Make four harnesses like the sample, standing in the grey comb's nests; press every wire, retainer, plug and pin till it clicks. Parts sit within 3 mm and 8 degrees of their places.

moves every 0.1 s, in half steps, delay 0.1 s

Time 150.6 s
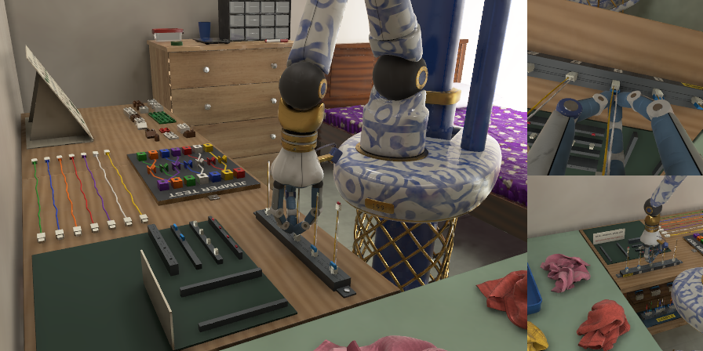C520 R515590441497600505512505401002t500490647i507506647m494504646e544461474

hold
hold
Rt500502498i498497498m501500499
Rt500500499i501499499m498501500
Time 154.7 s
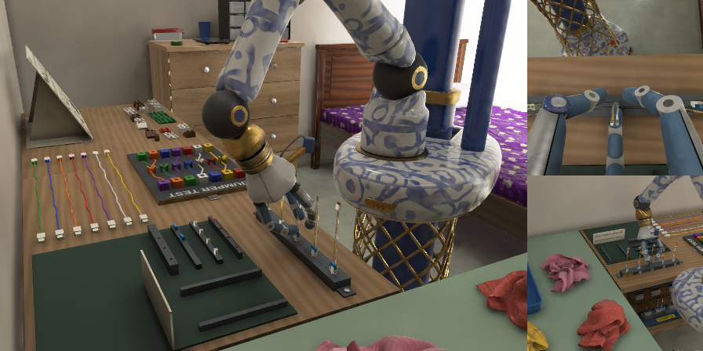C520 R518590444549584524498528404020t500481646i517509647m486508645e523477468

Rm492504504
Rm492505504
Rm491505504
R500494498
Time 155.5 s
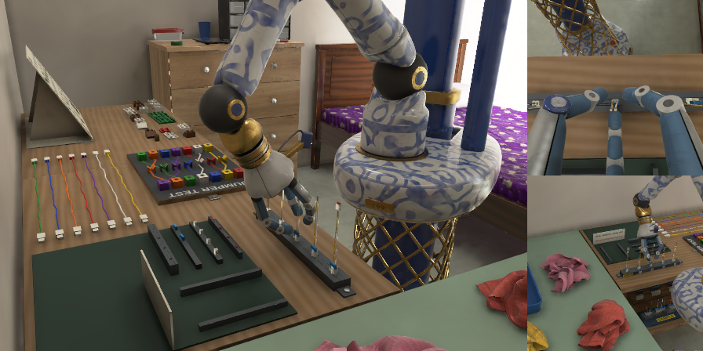C520 R516587442549584524498528404027t500481646i517509647m477513649e523476469

R414500491490498519500m510494497
R406500501486496528500t500501500i498499499m508496497
R401502507483496533500t500508496i489494494m514492492
R397502510481494535500t500501500i499500500m502499499
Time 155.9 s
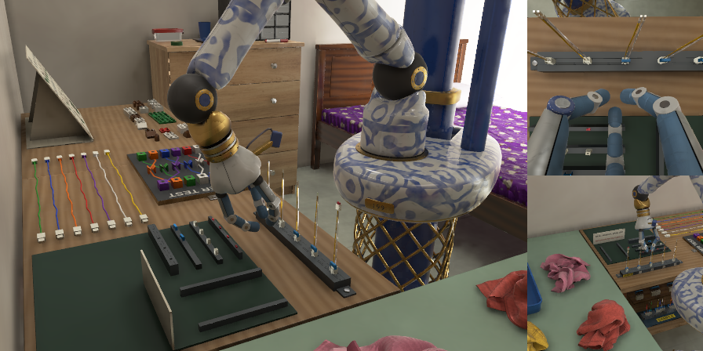C520 R498586440539590519497523403016t500484646i513508646m486508647e520479469

R398502511481494535500t500506498i493496497m507496497
R400502511481494535500t500509496i488493493m511494494
R400504511481496535500t500497501i503502502m496502502
R418512509486496530500t500495503
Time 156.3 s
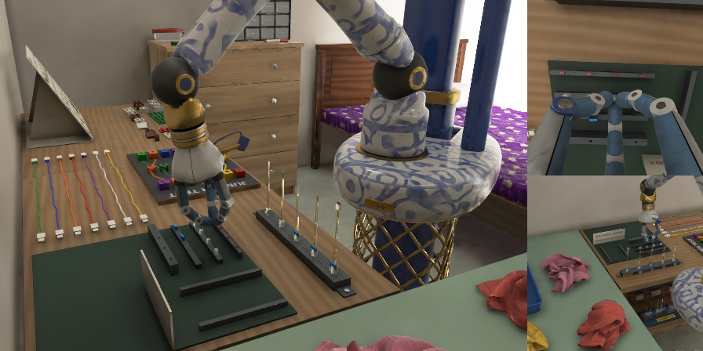C520 R476587442516598508497509400000t500491644i506504643m494503643e519477474

R440524508490498521500
R468524503493498512500m497502502
hold
hold
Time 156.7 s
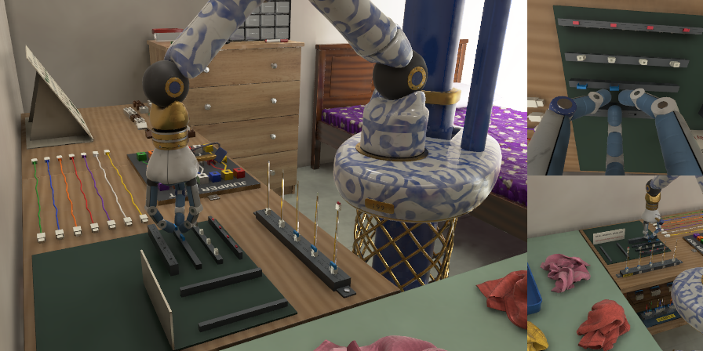C520 R463591443501600501498501400012t500486647i512507646m488507646e516479476

R500500498500500502500
R500500500
hold
hold
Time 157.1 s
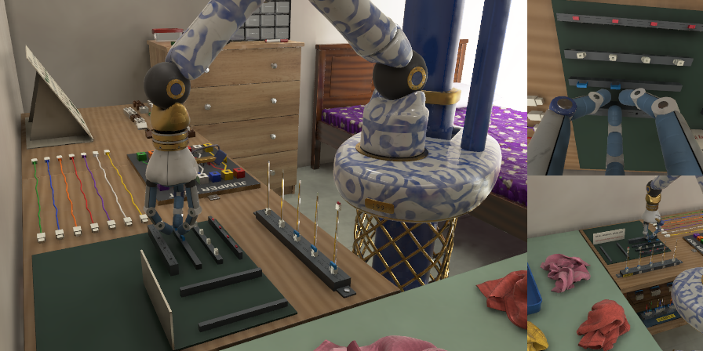C520 R462591443500600500498500400013t500485647i512507646m487507647e517479476

hold
hold
hold
hold
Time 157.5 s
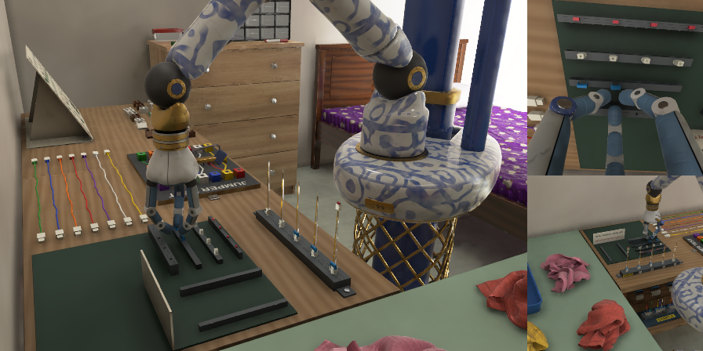C520 R463591443500600500498500400013t500485647i512507646m487507647e517478476

hold
R500510500500498500500
R500518498500496500500
R502516500500496500500
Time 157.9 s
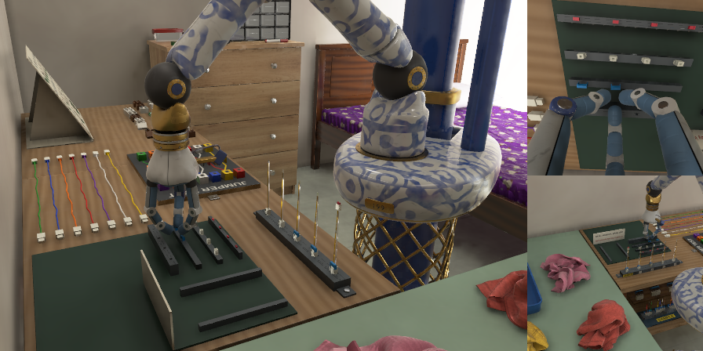C520 R463592443500600500499500400013t500485647i512507646m487507647e516479476

R502506500
hold
hold
hold
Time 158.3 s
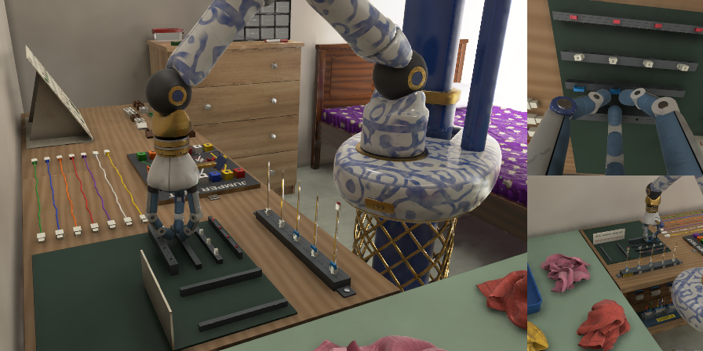C520 R463594443500600500500500400013t500485647i512507646m487507647e516480476

Rt500502500i499499500m502499500
Rt500506500i496497500m505498500
hold
Rt500506500i496497500m505497500
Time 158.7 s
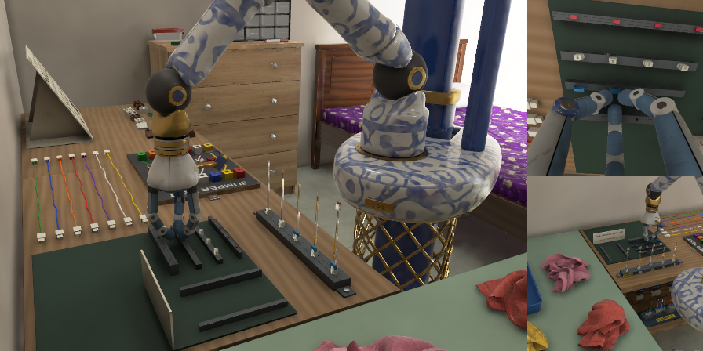C520 R463594443500600500500500400007t500489647i510506647m490506647e516480476

Ri498499500m505497500
Rt500502499m503498499
Rt500503498i496497498m502499498
hold
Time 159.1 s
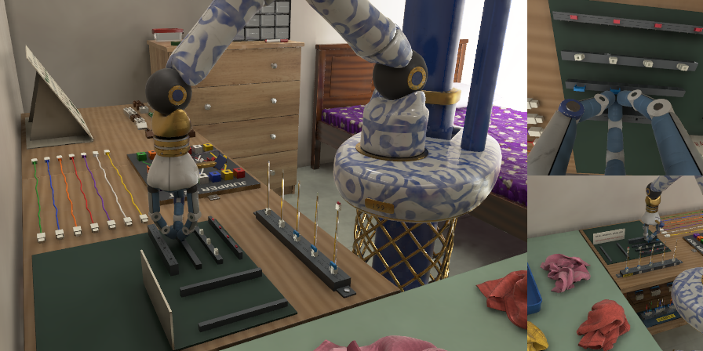C520 R463594443500600500500500400002t500491647i509506647m494504647e516480476

hold
hold
hold
R500496500
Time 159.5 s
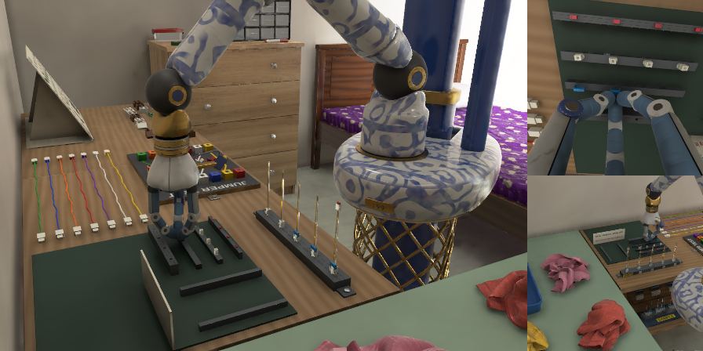C520 R463594443500600500500500400002t500491647i508506647m494504646e516480476

R500490500
R500486500
R500484500
hold
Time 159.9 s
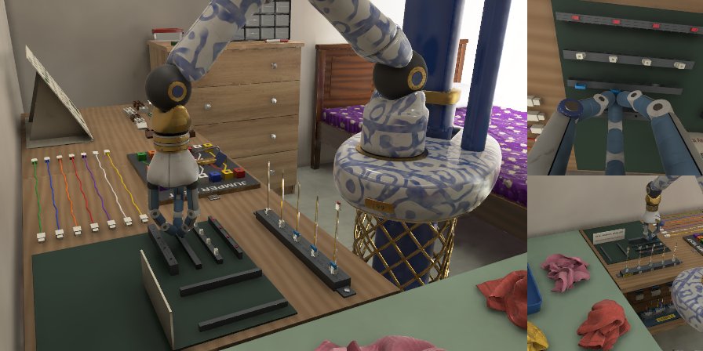C520 R463592443500600500500500400002t500491647i508506647m493504646e516479476

R500496500
hold
hold
R528490506
R558484513500498500500
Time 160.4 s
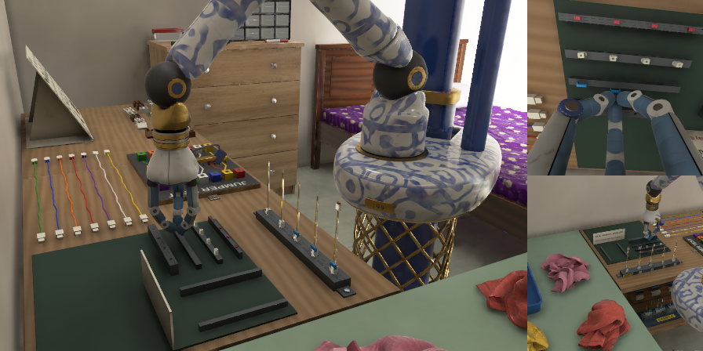C520 R463591443500600500500500400002t500491647i508506647m493504646e517478476

R585484519498496500500
R596494523
R602498523500498500500
R604498523500496500500
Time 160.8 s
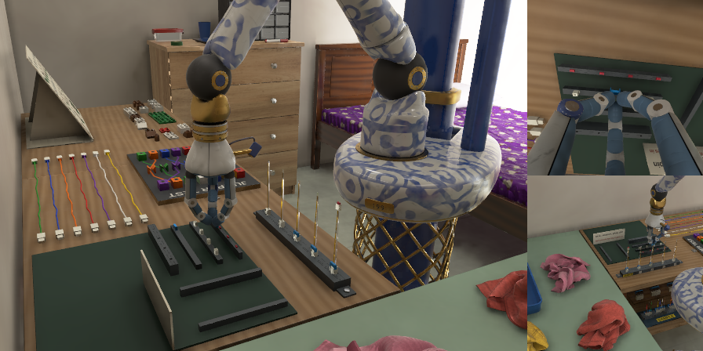C520 R481589447499600499502499400002t500491647i508506647m493504646e526469479

R596498523
R585500523500498498500
R571504524
R555506524
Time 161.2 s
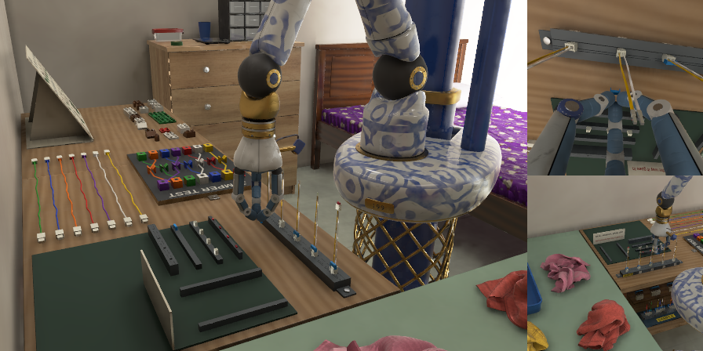C520 R501589452498600499505499400002t500491647i508506647m493504646e537461482

R539504518
R527502512
R514500507
hold
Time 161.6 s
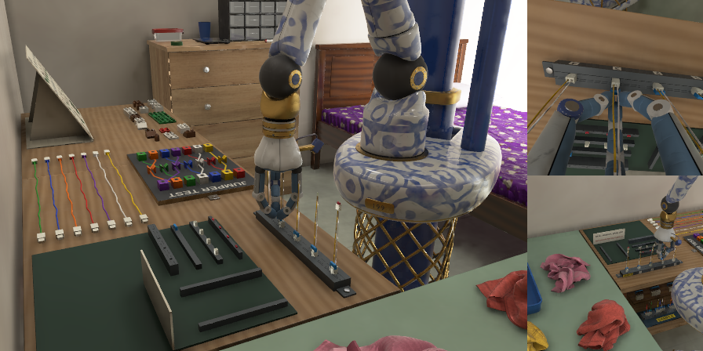C520 R508590455499600499505499400002t500491647i508506647m493504646e541458484

hold
hold
R500502500498500500500
R500504500496500499500
R500504500
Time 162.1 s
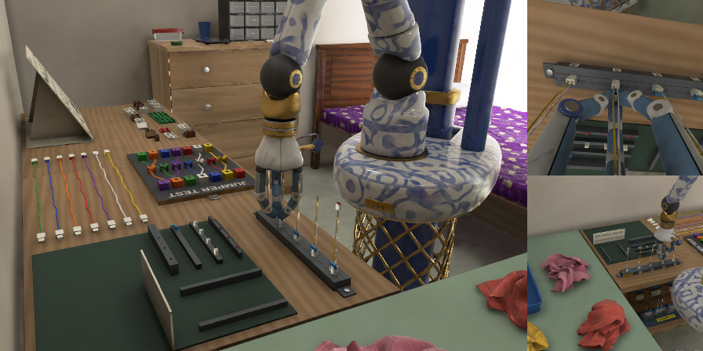C520 R509590455499600498505498400002t500491647i508506647m493504646e541458484

R498504500
R500504500
hold
hold
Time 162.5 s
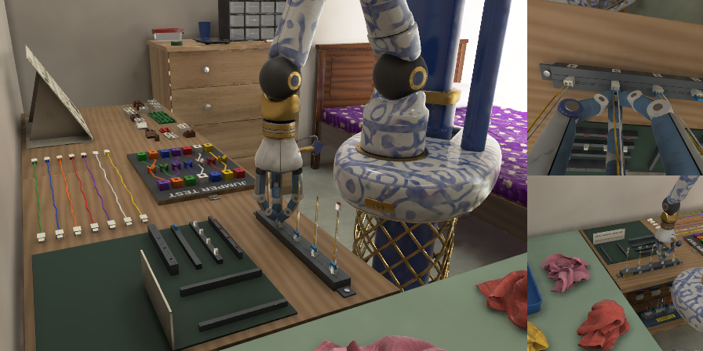C520 R509591455499600497505497400002t500491647i508506647m493504646e540459485

hold
Rt500502499i498497498m501499499
Rt500499499i500499499m498501500
Rt500496499i503500499m495503500
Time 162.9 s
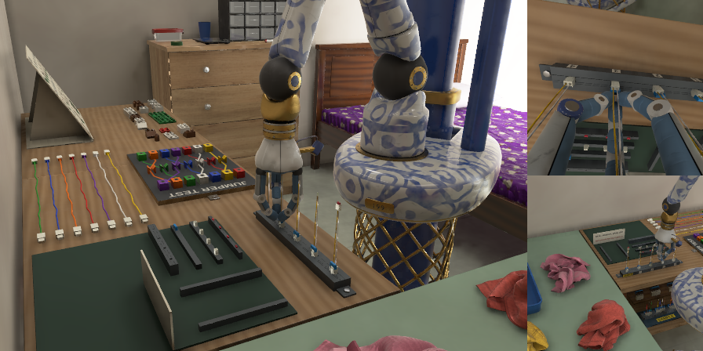C520 R509591455499600497505497400002t500491647i508506647m493504646e540459484

Rt500495500i504501500m495503501
Ri504501500
hold
hold
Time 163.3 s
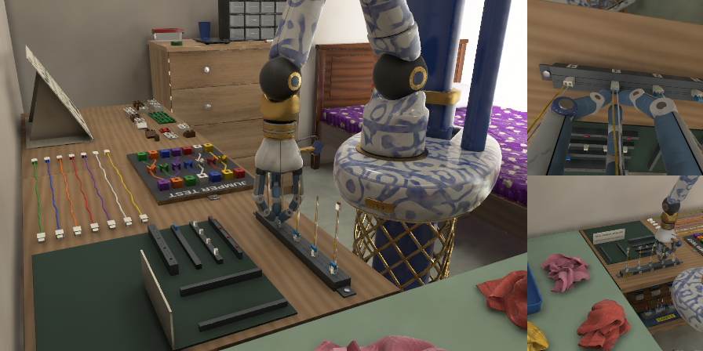C520 R509591455499600497505497400011t500486647i512507647m489507647e540459484

hold
R500492500501500498500t500495500i504503500m495503500
R500486500504500493500
R500488500509502488500i504502500
R502494500512504483500
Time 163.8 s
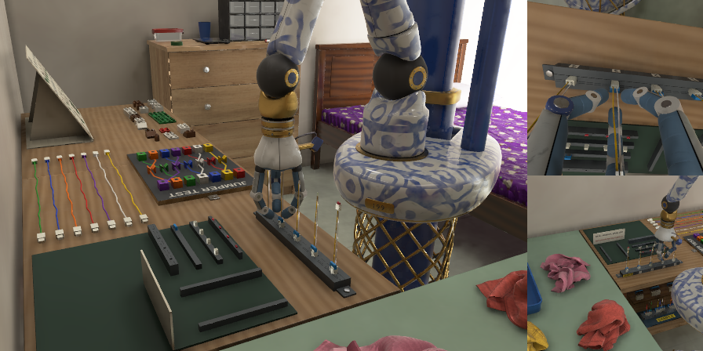C520 R509589455503600499504499400020t500482647i515509646m485509647e541458485

R502498501513504478500
R502498501513504478500
R502498501513506478500
R502500501513506478500
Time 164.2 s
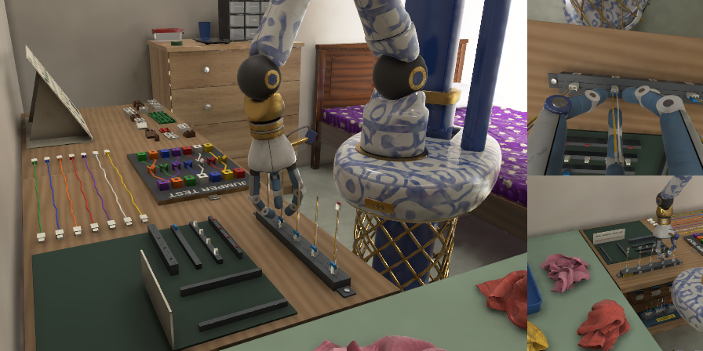C520 R510588456517598508502508400022t500481647i517509647m483510647e536461482

R502500501513504478500
R502500501513504478500
R502498501514504480500
R502498501514504480500
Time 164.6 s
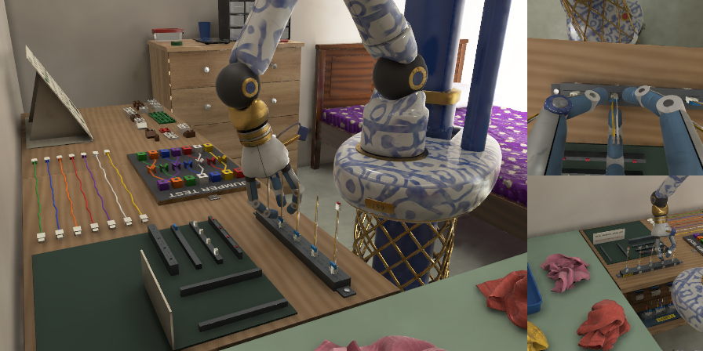C520 R511588457533593517500518402022t500481647i517509647m483510647e530466479

R502498501513506478500
R502500501512506481500
R500506502509502486500
R502510500506500490500
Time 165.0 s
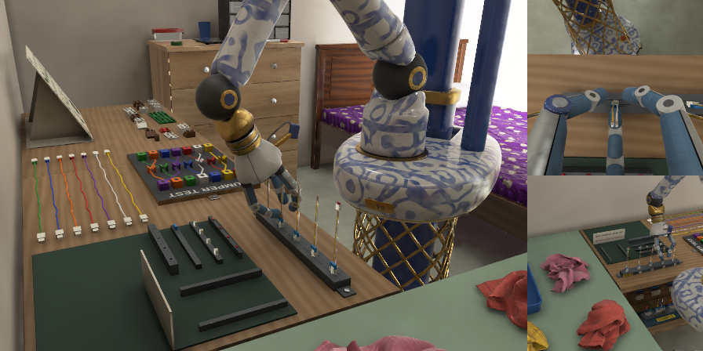C520 R511588457546586524500527404022t500481647i517509647m483510647e524472476

R502510500
R500508500
R500506502
R500506500
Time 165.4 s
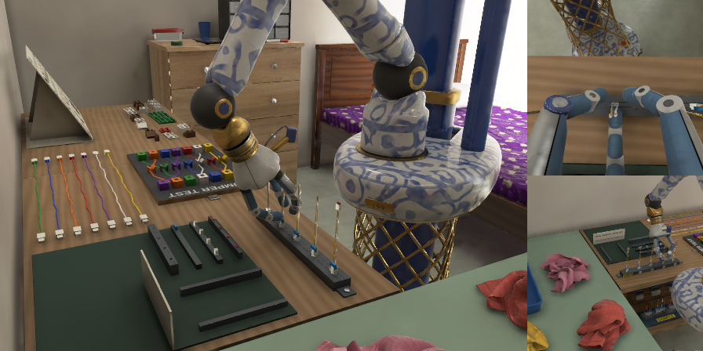C520 R511589457549584525501529404021t500481647i517509647m485509646e521475474

Rm497501501
R502504501
Rm496502502
Rm495503503
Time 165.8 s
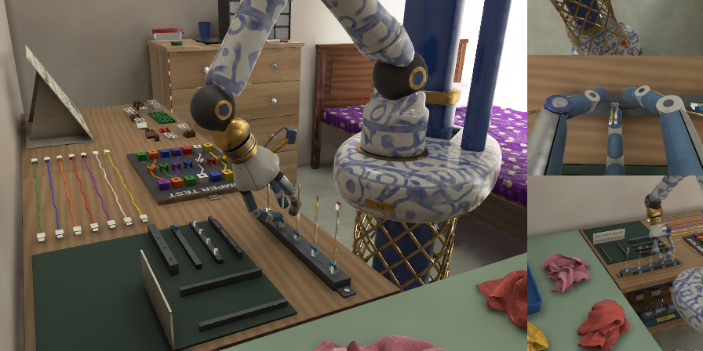C520 R511590457549584525501528404020t500481647i517509647m486508645e521475474

Rm494503503
hold
Rm493504504
Rm492504504
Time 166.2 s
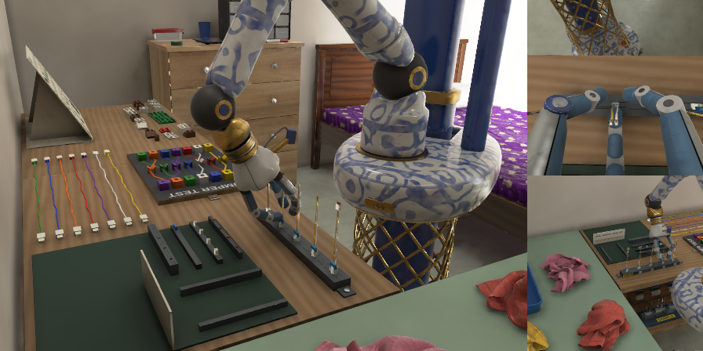C520 R511590457549584525501528404020t500481647i517509647m486508645e521475474

R500494500
R495482497m491505504
R477480489m492504503
R454486478t500502500i499500500m500500501
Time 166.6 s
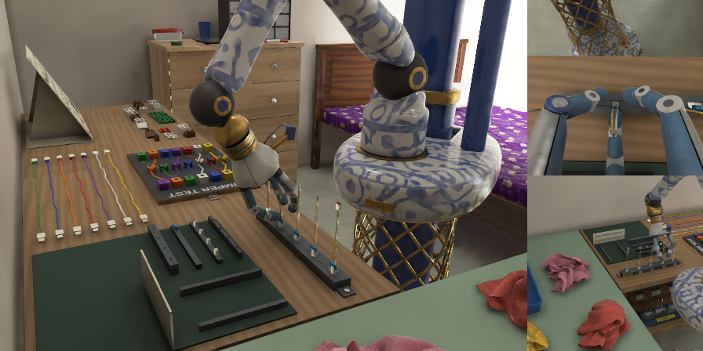C520 R511587457549584525501528404025t500481647i517509647m480512649e521475475

R431494477496500507500t500502499m506497497
R416498485491500516500t500510495i488493494m518490491
R408500495486500526500t500503500i497498500m507496498
R402502500483500533500t500505498i494496497m508495496
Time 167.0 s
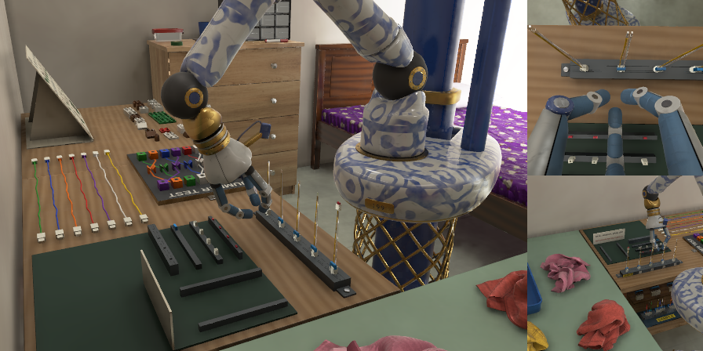C520 R495586453542588522499525403010t500487644i511507644m489507644e518478474

R400502503481500535500t500495503i504503503m496503503
R400504505482498537500t500501499i498499499m502499499
R402504504482498537500t500510495i487493492m512493492
R402504502481500535500t500499501i501501501m498501501
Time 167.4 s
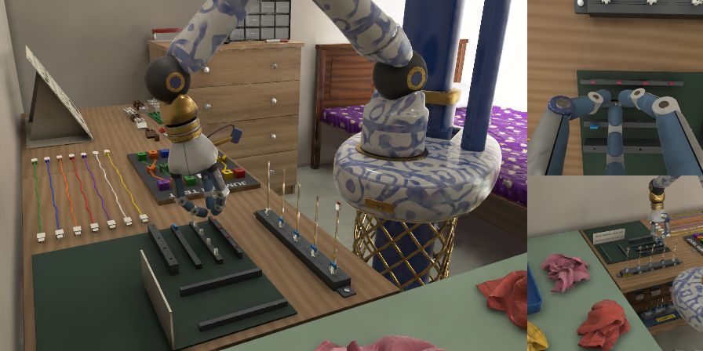C520 R474587453520598510495511401009t500486645i511506645m490506645e517477478

R418512503484500530500t500503499i495497498m504497498
R443524503491500523500t500494503i506504504m494504504
R469522501495500514500t500497502
R488512501i505503503
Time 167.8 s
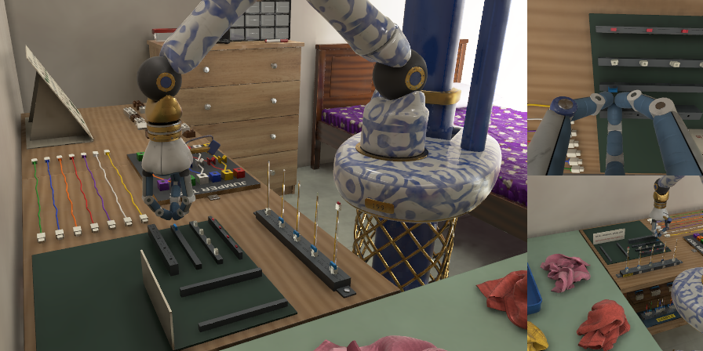C520 R459591453502600502494502400006t500488645i509505645m491505644e515478481

R498502500
hold
hold
hold
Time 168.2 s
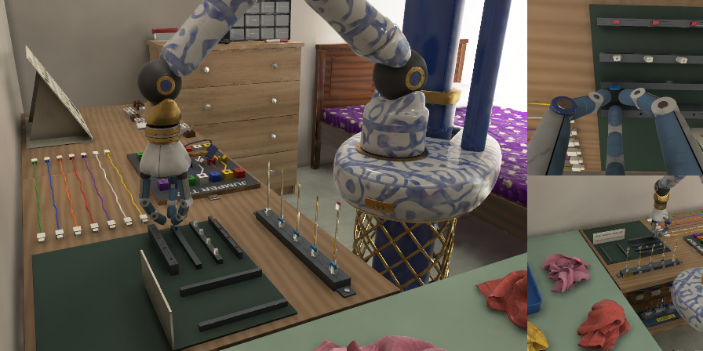C520 R458592453500600501494501400013t500485647i512507647m488507646e514479481

hold
hold
hold
hold
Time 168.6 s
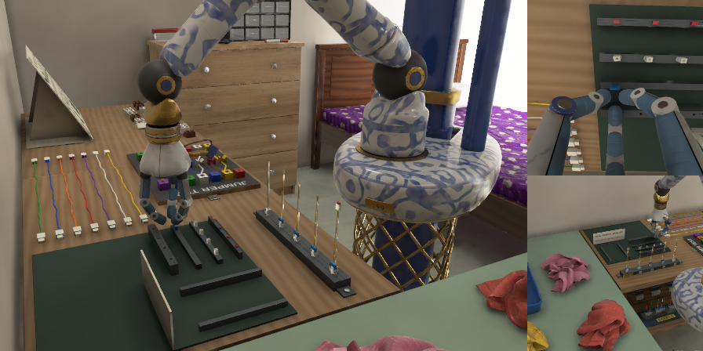C520 R458592453500600501494501400013t500485647i512507647m488507646e514479481

hold
hold
R500510500498498500500
R502516500
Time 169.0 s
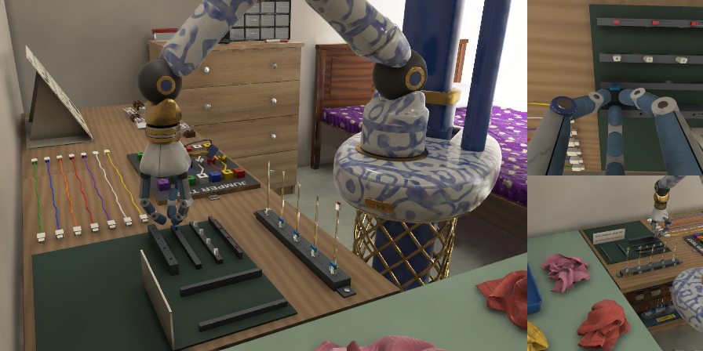C520 R458592453500600501494501400013t500485647i512507647m488507646e514479481

R502514501
hold
hold
hold
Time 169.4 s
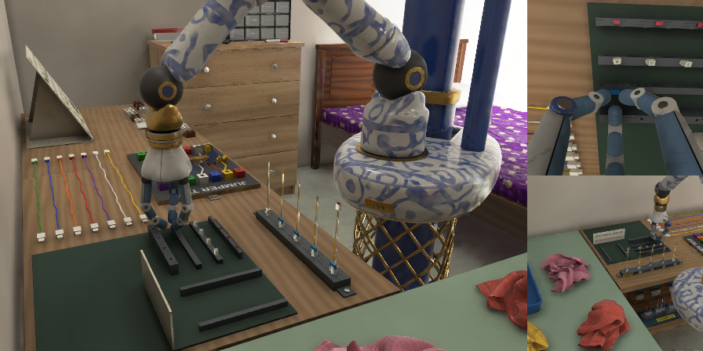C520 R458594453500600500495500400013t500485647i512507647m488507646e514480481

hold
R498496500
R498494500
R500498500
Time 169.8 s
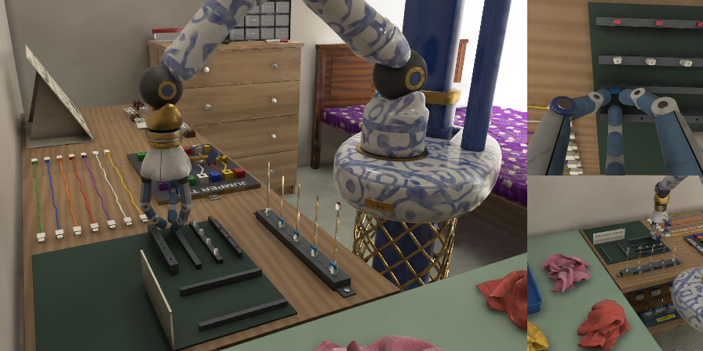C520 R458594453500600500495500400013t500485647i512507647m488507646e514480481

R500504500
hold
hold
hold
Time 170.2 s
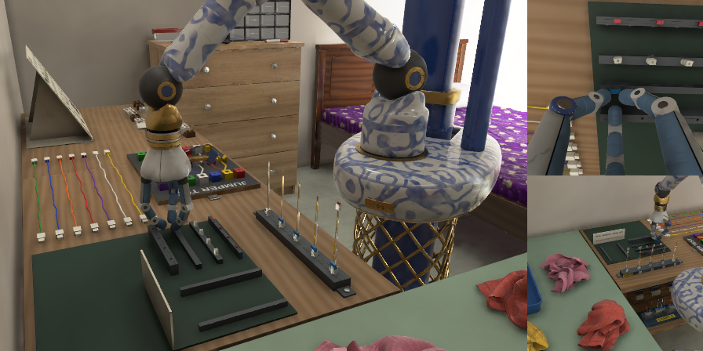C520 R458594453500600500495500400013t500485647i512507647m488507646e513480481

Rt500506500i496497500m504498500
hold
Rt500506500i495497500m504498500
Rt500506500i495497500m504497500
Rt500501499i499500499m504498500
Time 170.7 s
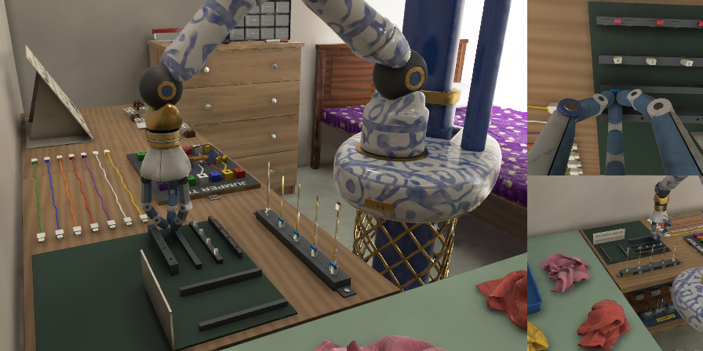C520 R458594453500600500495500400004t500491647i509506648m491505646e513480481

Rt500500499m504497500
Rt500505498i495496497m502499499
Ri494496498m502499498
hold
